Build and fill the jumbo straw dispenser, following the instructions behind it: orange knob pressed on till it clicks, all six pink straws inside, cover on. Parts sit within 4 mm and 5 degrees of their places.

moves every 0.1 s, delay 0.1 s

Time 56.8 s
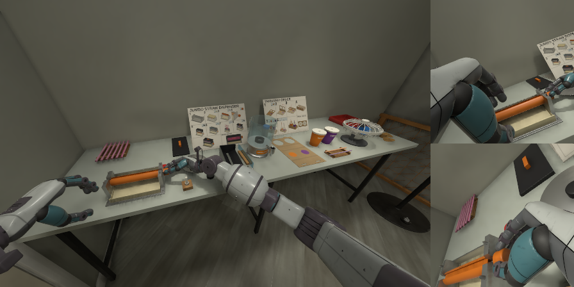C533 R440629391408525470480533592023t521537652i531576654m506584655e585623312 L405594320516582555522551417046t521476653i530409655m506409654e402651195

Ri500501500m500501500
hold
R505500502t500500499i500500499m500501499
R514498504t500499499i500502499m500502499
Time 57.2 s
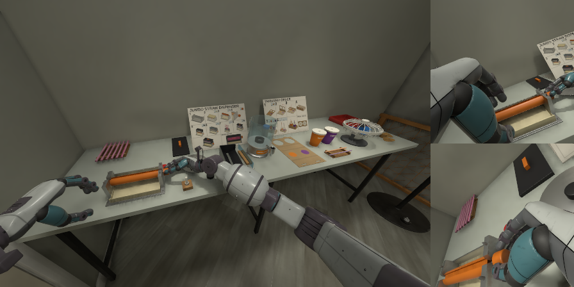C533 R440629391408525470479533592027t522534653i531578654m505586656e586623312 L405594320516582555522551417046t521476653i530409655m506409654e402651194

R524494507t500494500i500508500m500505499
R526482508501500500500t500490501i499513501m500508500
R523470507503500499500t500490501i499512501m500507500
R523469506511498496500m500503500
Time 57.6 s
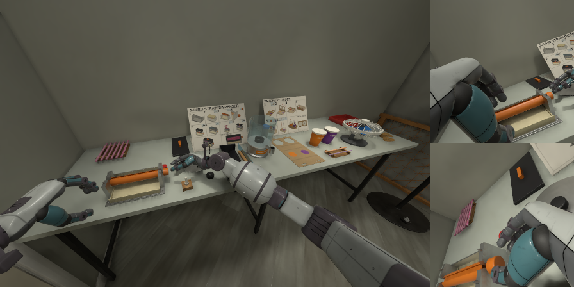C533 R449624394408526471480532592043t521527653i530588654m505592655e591621311 L405594320516582555522551417046t521476653i530409655m506409654e402651194

R526476507519496493500
R527485508525494491500m500499500e526480504
R527491508527493489500
R527496507528491488500
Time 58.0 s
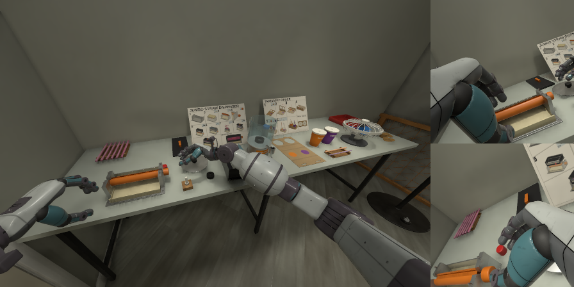C533 R460615397413544476476507597050t521523653i530593655m505594655e601613313 L405594320517582555522551417046t521476653i530409655m506409654e402651194

R526496506527489488500
R526496507526488488500
R526496508526487487500
R526496507525486487500
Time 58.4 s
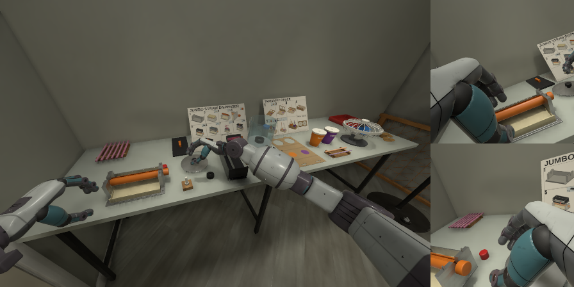C533 R473615401429569487457472586050t521523653i530593655m505593655e612603315 L405594320517582555522551417046t521476653i530409655m506409654e402651194

R526496507524485486500
R526497507523484485500
R525497507522484484500
R525497507520483483500
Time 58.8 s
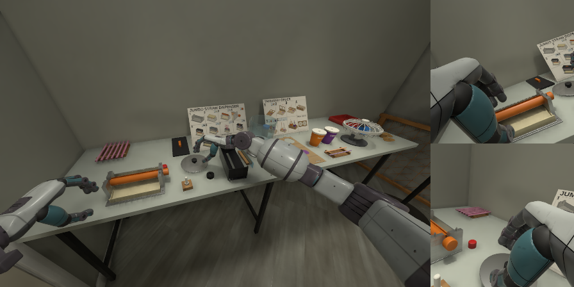C533 R485614404447585500433458561050t521523653i530593655m505593655e617596316 L405594320516582555522551417046t521476653i530409655m506409654e402651194

R525497507519482482500
R525497507518481482500
R525498507517481481500e501479510
R525497507515480480500
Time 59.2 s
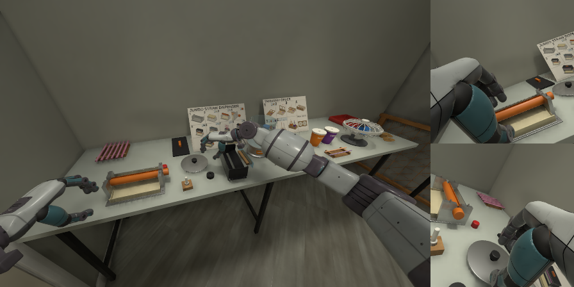C533 R497614408469594513411466530050t521523653i530593655m505593655e618589319 L405594320516582555522551417046t521476653i530409655m506409654e402651194

R525498507514480479500
R524499507513481479500
R523498506511482479500
R520498505508484481500
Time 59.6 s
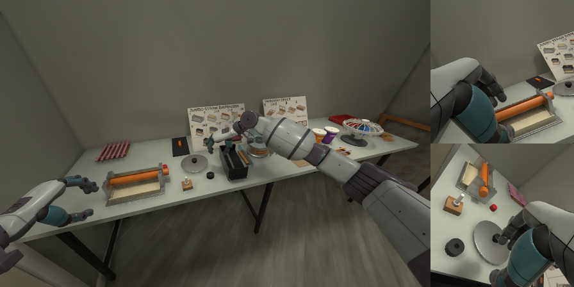C533 R507613411489596525401488502050t521523653i530593655m505593655e617583322 L405594320516582555522551417046t521476653i530409655m506409654e402651194

R515499505506488485500
R510500503503492489500
R506500502502495493500
R503500501501498496500
